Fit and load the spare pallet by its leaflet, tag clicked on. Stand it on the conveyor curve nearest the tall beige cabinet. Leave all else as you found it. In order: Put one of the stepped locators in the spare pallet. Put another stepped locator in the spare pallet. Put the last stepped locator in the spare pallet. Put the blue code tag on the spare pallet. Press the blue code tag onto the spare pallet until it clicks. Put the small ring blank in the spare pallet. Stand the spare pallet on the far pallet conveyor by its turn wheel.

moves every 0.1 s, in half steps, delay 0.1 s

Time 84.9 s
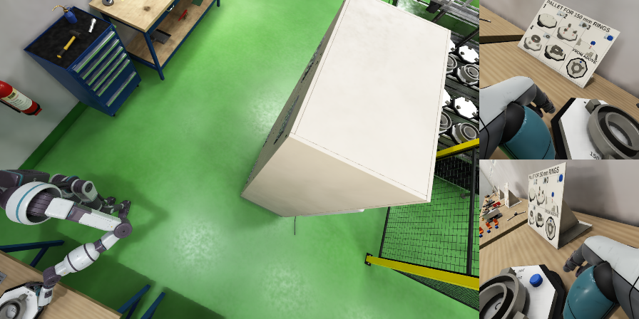C571 R135915103570564533533511406086t521486652i522630653m509554594e080876221 L212915139426564480466489593085t522514652i522372653m508446593e330900248

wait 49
R494510501500502500500t500508502i499491502 L507510497500498500500t500493502i500503501
R489522502498504499500t500512502i499487502 L510520495500496500500t500489501i500506501
R483530504497504501500t500514501i499486501 L512528493498496499500t500487501i500509501
R485526502497504501500t500512500i500488500 L513526491498496499500t499488500i499510500
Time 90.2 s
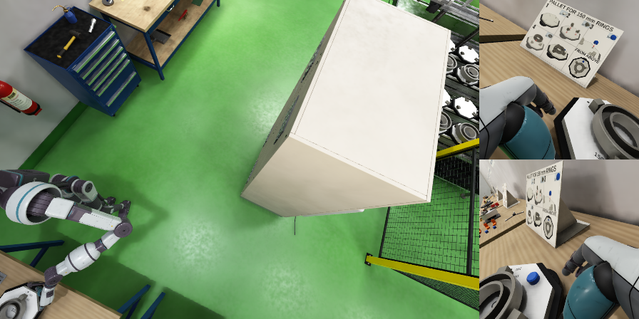C571 R134918103571564531532510406071t521495653i521619655m509554593e079877222 L214918139426564479464489593073t522505654i522377655m508446593e330901249

R485526502497504501500t500510500i500490500 L513526491498496499500t499490500i499510500
R488528504498504499500t500510500i500490500 L512528493498496499500t500490500i500510500
R491528503498504499500t500506500i500495500 L507528493498496499500t500495500i500510500
R492528505t500504500i500496500 L505528492t500496500i500504500
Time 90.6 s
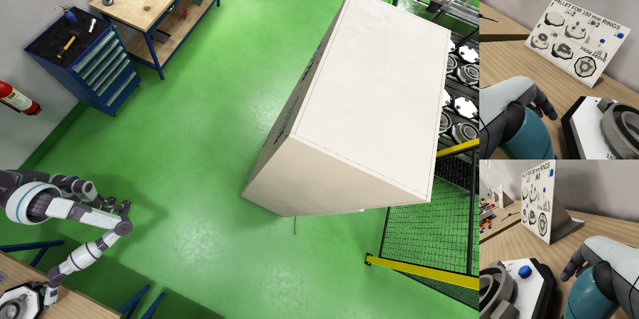C571 R131923103571564528529509405051t521508653i521605655m509554593e079880225 L216923137427564476462491592054t521492653i521391655m508446593e329903252

R497532505500502500500t500503500i500498500 L500530493500498500500t500497500i500505500
R504532505500502500500t500499500i500499500 L495530492500498500500t500497500i500504500e488514504
R508530505t501505500i501494500m500500499 L493528493498498499500t500497500e485516502
R510528506499502502500t500501500i500499500m499500500 L491526492498498499500t500495500i500505500m500500499e483518501
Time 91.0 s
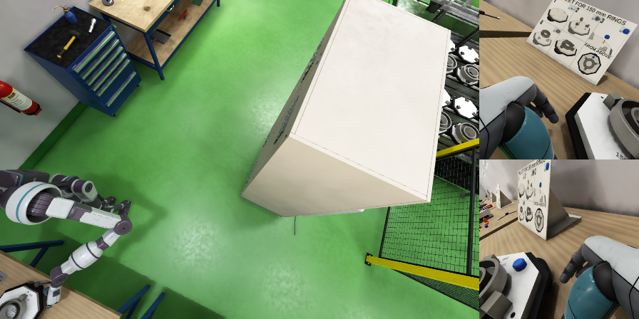C571 R130929104572564527528508404047t521511653i521603655m509554593e080882226 L216928135427564475461491592048t521489653i521396655m508446593e327905254

R515526507t500502500i500498500m499500500 L485526493t500499500i500501500e478520500
R515522507i500502500m500500501 L483522494t500498500i500502500e479518499
R511512502 L488514497t500501500i500498500e487510499
R504506500
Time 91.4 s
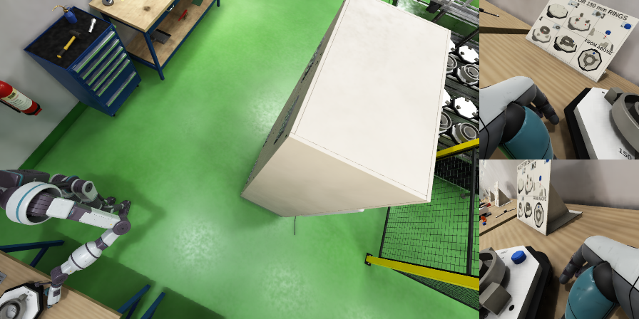C571 R133934105572565526527508404044t522513653i521601655m508554593e080885228 L213934134428564474460492591043t521486653i521399655m508446593e323909254

Ri500501500
hold
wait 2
R499500502
hold
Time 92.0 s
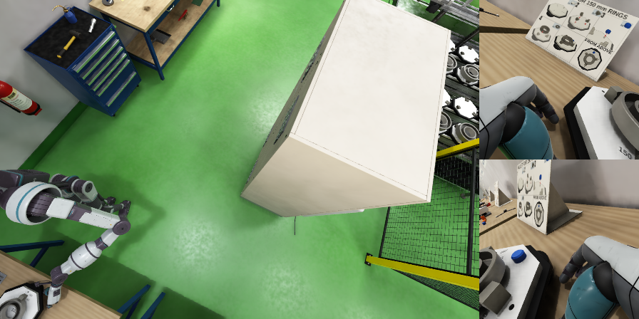C571 R134935106572565526527508404045t522513653i522602655m508554593e081886228 L213934134428564474460492591045t521487653i521398655m508446593e323909254

hold
hold
R506502502 L495500497
R517502506 L483500494
R527500510 L473500490
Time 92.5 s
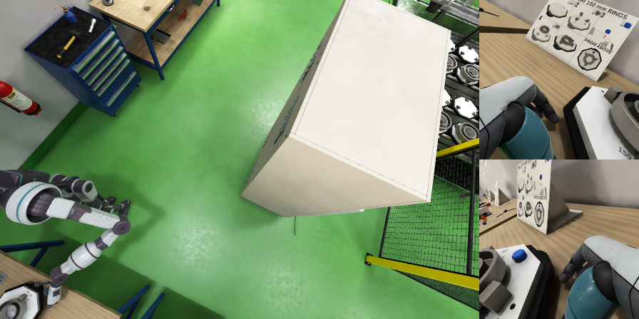C571 R134935106572565526527508404045t522513653i522602655m508554593e080886228 L212934134428564474460492591045t521487653i521398655m508446593e322910253

R528498511 L470498491
R528496511 L469494489
R528492511t504500500 L470492491t507500500
R525490509t508500500 L474488493
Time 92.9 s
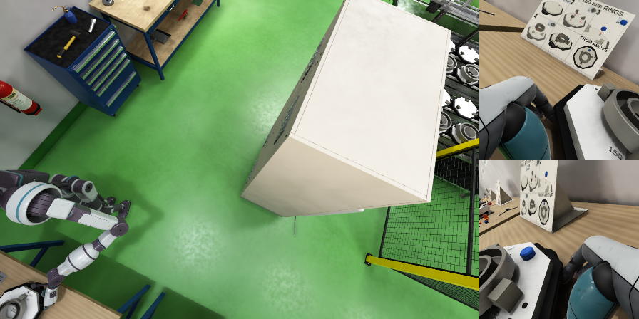C571 R139935108571565526528508404044t515514653i522602655m508554593e080888230 L208935132428565475461492592044t513486652i521398655m508446593e318912251

R522486507t510500501 L474482495t512499501
R525482506t512500501 L474476495t514499501
R526478507t513499501 L475472498t515500502i502503500
R528472508498500499500t515499502 L478466500t517501502
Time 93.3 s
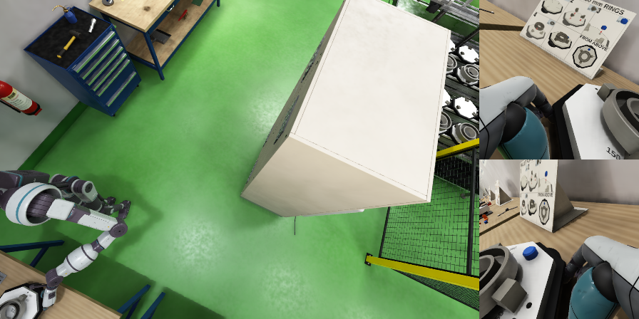C571 R140935108572565526527509404044t510515652i520604654m508554593e079889231 L206935130428565475460491591044t509485651i520395654m508446593e316914250

R530462509t518498502i502497500 L480458501t520501502
R531450511t520497502 L481448504t523501502i503504501
R531444511t523497502i503496501 L481442504t525501502i503505501
R531444511t525497502 L481442504t525501502
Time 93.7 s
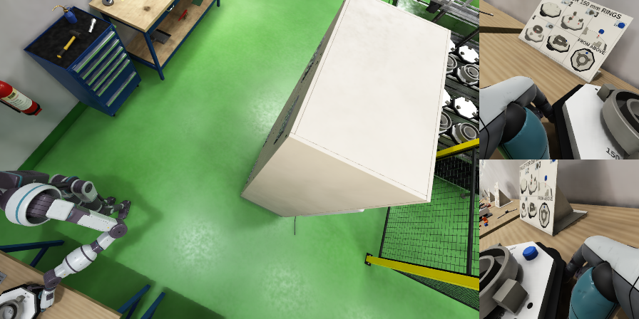C571 R139932108572564526526509404043t508516652i520604654m508554593e078888232 L206932130428564475460491591044t509485652i520395654m508446593e316913249

R531446511t525497502i503496501 L479444503t525501502
R531444511i503495501 L479444503t525500502i503506501
R531446511t525499501 L479446503t526499501i504506500
R531454511t525499501 L481454504t517498501i502504500
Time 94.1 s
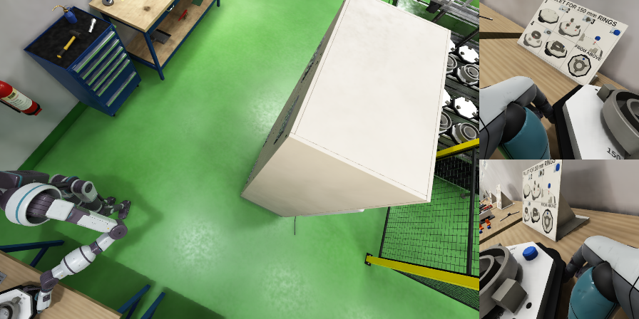C571 R139924108572564526527509404044t510514652i520604655m508554593e076885232 L206924130428564475461491592045t510486652i520396655m508446593e317911247

Rt516502501i502497500m500500499 Lt513494501i502507500m500500497
Rt512506501i502494500m500500497 Lt511492501i502509500m500501496
Rt511509501i502491500m500499496 L479478503t512495501i502507500m500500496
Rt512507501i502492500m500500496 Lt513498501i502506500m500500496
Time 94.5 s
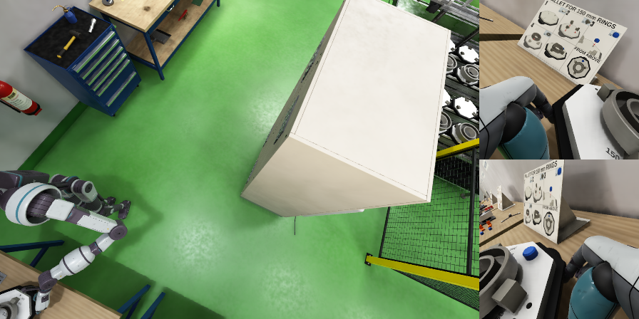C571 R140922108572564526526509404043t509516652i520604655m508554591e075885232 L206922130428564475460491591042t508483652i520396654m508446589e317911246

R525476528497500501500t514502501i502494500m500500496 L479474518498502499500t514500502i501505501m500500496
R519476562497504501500t514500502m500500496 L480474539498508499500t515502502i502504501m500500498
R514476597497508501500t514498502i501495500m500500497 L477478561497514501500i501504501m500500501e523486508
R510474618496512500500t515497502m500500499 L476476575497518501500m500500502e532480513
